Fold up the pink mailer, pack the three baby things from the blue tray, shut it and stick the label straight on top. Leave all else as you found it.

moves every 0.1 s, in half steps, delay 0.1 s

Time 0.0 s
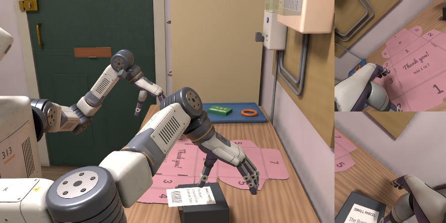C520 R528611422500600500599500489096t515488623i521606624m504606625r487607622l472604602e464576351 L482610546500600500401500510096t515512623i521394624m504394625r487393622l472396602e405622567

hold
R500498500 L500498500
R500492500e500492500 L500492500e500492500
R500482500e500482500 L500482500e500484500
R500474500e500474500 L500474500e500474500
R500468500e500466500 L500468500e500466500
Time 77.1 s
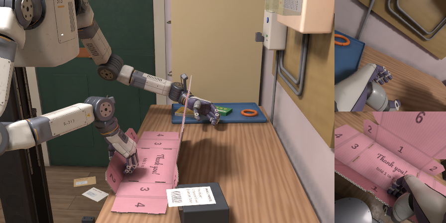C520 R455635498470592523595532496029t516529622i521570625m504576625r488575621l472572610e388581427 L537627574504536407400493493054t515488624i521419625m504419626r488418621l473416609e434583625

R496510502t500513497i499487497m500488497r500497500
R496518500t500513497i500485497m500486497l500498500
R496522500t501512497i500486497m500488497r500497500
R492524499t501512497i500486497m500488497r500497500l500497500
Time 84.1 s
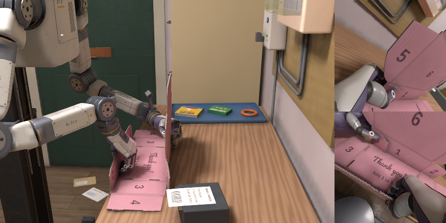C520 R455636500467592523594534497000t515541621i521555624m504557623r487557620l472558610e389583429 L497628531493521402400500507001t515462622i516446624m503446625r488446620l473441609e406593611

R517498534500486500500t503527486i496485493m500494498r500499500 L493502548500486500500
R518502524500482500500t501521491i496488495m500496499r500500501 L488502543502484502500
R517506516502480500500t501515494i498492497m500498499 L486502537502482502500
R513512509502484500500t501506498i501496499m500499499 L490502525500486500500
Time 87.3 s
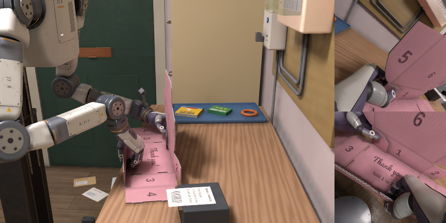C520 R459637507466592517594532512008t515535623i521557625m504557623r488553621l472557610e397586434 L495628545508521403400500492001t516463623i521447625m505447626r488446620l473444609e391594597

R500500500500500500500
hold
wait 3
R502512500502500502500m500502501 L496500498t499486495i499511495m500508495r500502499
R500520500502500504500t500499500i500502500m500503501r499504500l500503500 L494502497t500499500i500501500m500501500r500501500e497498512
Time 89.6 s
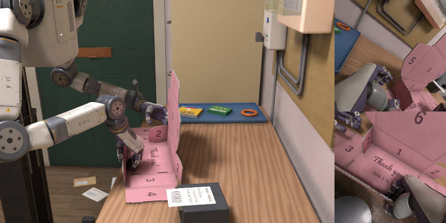C520 R459637507465592517594533512013t515532624i521561625m504559623r488560620l472565610e397586434 L485626568503528404400501497050t515486625i521420625m504421625r487420622l473417609e384586619

Ri501512502r498520505 L451506552536516499500i500497500
Rt500500501i501512502m500524507r498520505 L448506541536514499500e472444566
Rr498521505 L444506521536512499500
Ri501512502m500525506 L441504504538508498500
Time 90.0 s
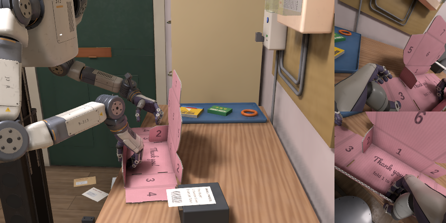C520 R459637507466592517594533512015t515531624i521562625m504559624r488561620l472565610e397586434 L474628579494551414400500507059t515491625i521416625m504416625r487415622l473413609e378576633

Ri501512502m500526506r498522505 L438504496539506496500
Rm500526506 L436504492539506496500
Rt501501499m500527506r497522506 L435506490539504496500e445458503
Rr497523505 L431504487539502496500e423472466
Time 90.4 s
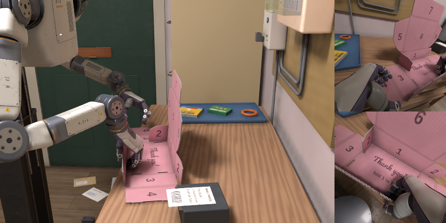C520 R459637507466592517594533512016t515531625i521563626m504560624r488562620l472565610e397586434 L460629580492572432401500513060t515491625i521416625m504416625r487415622l473413609e370564642

Rm500527506 L427504485537498495500e401482424
Rm500527506 L426504479539496496500
Ri501510501 L443504466541496496500
Rm500527506r498524505 L470504453538498498500e431510363
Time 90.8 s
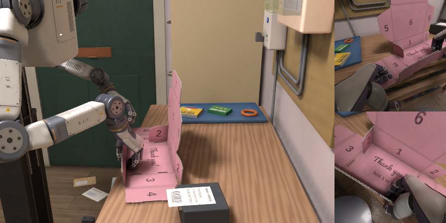C520 R459637507466592517594533512017t515531624i521564626m504561625r487562621l472565610e397586434 L445630577495588453401501512060t515491625i521416625m504416625r487415622l473413609e352559628

Ri500508501m500527506 L511502451530500499500e479530402
Rm499528506 L544502456520500498500e519550448
Rt500502500i500501500m500508503r499503503l500496500 L568502462512500499500e549564487
Rt500507498i500496499m500501500r500499501 L576502461e570570507
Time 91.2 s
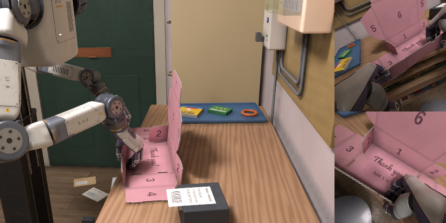C520 R459637507466592517594533512018t515531624i521566625m504562625r488562621l472565610e397586434 L444631569497596472401500511059t515491625i521416625m504416625r487415622l473413609e345564607

Rt501511497i499494499m500499500r500498501 L569500450e574564507
L550502435i500499500e565554496
Rt500506499 L526500420e548540486
Rt500505499i500501500 L504500418e532526481
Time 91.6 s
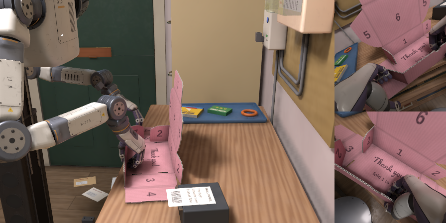C520 R460638507466592517594533512008t516535623i521559624m504556622r488555620l472561610e397586434 L457631559497597475401500510059t515491625i521416625m504416625r487415622l473413609e359577607

Rt500502499i500503500 L481500422e511512487
Rt500501500i500504501m500505503 L464500434e498500496
Rt500499500 L462500454e492494503
Rm500506503 L472502473e493492507
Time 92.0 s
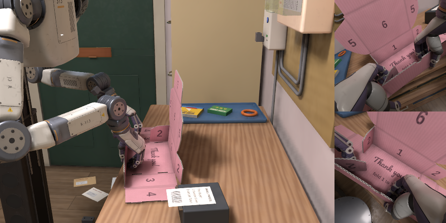C520 R460638507466592517594533513009t516535623i520560624m504556622r488555620l472561610e397586434 L455631545497597475401500510060t515491625i521416625m504416625r487415622l473413609e362580604

Rt499499501i500504502 L487502489e497496506
Li501501500e498498504
Rt500501500 Li501503500
Rt500502500
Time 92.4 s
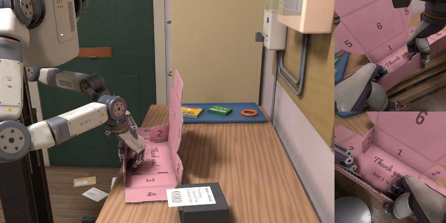C520 R460638507466592517594532512013t515531624i520559624m504556622r488555620l472561610e397586434 L450631540498597475401500510061t515491625i520413625m504416625r487415622l473413609e361579605

Rt500501500i501505501 Li501504500
Li501505500
hold
Rt500501500 L508500505i502506500e513504515
L521500516e529510531
L537498538i501506500
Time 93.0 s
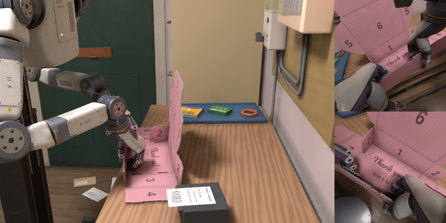C520 R460638507466592517594532513013t515530625i521560624m505556622r488555620l472561610e397586434 L451631541497597475401500510060t515491625i522415625m504416625r487415622l473413609e362580606

L546496561500502500500
Rm499506503 L537496578498502500500
L514498588494500499500i499498500
Rt500509497i500501500m500504502 L493500594486498499500i499496500
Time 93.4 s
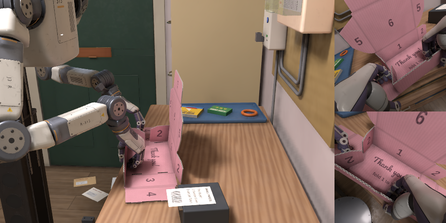C520 R460638507466592517594532513013t515530625i521560624m504556622r488555620l472561610e397586434 L458630554497596474401500511058t515491625i522420625m504416625r487415622l473413609e369580618

Rt502522492i500494498m500501501 L483502599476496498500
Rt504533485i499488495m500498499 L481502599468496495500
Rt504532484i499487495m500497499 L483504597464496495500
Rt504530485i500491497m500497500r499504503l500498500 L483508595462494496500
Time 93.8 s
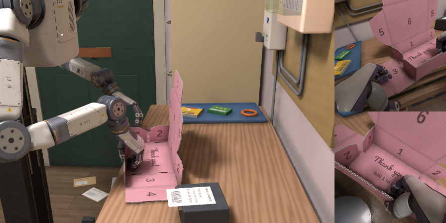C520 R459638507465592517594533513000t516539622i520553621m504555621r488554619l472561610e397586434 L454630573500590457400505509060t515491625i521416625m504416625r487415622l473413609e367563640

Rt504529485i500491497m500496500r499503503 L487516595460494498500
Rt504530484i500490496r499502503l500497500 L490526587462494498500
Rt504530484m500496499r500500501 L493540576466496501500
Ri499491496 L495554552476496502500
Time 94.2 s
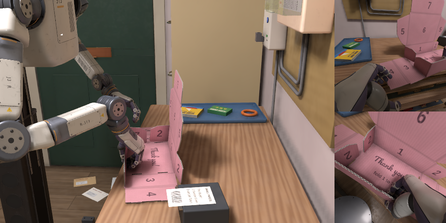C520 R460638507465592517594533513000t516539622i521552622m504553622r488552619l472559610e397586434 L451633591504576435400508503060t515491625i521416625m504416625r487415622l473413609e378544659

Rr500500501 L500566524488498501500
L502562498
L504542480
L502512474
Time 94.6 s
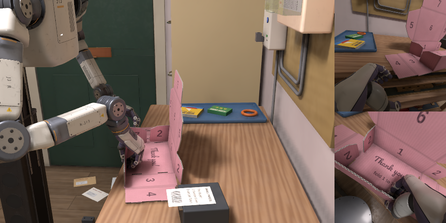C520 R460638507465592517594533513000t516539622i520552622m504553622r488552619l472558610e397586434 L451645595505570428400508501060t515491625i521416625m504416625r487415622l473413609e388548661

L502486474
L500464478506500501500
L500450480514500501500
L500440476522502500500
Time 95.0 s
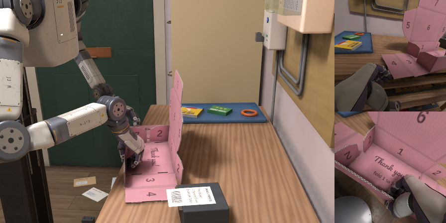C520 R460638507465592517594533513000t516539622i520552622m504553622r488552619l472558610e397586434 L451641590504572430400507501060t515491625i521416625m504416625r487415622l473413609e385549659

L505436468530504501500
L507438467534504501500
L509444467538506504500e441514462
L511450467538512504500e470520473
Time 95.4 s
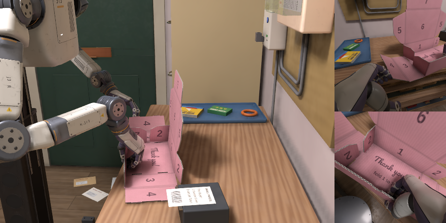C520 R460638507465592517594533513000t516539622i520552622m504553622r488552619l472558610e397586434 L451631586503583444400506504060t515491625i520416625m504416625r487415622l473413609e371547654

L515456469536516501500e501522488
L517462471530522501500i502499501e529520507
L516468475524528498500e552510523
L518476480518534496500
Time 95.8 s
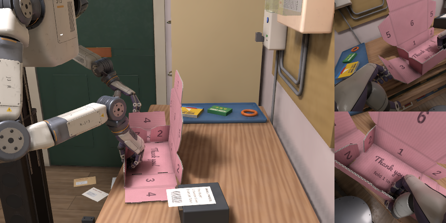C520 R460638507465592517594533513000t516540622i520552622m504553622r488552619l472558610e397586434 L453621581497594467401502517059t515491625i521418626m504416625r487415622l473413609e369550651

L517482486513538493500i501497500
L519488488507540495500
L519490490503540494500i501496500
L519490490503538492500i500496499
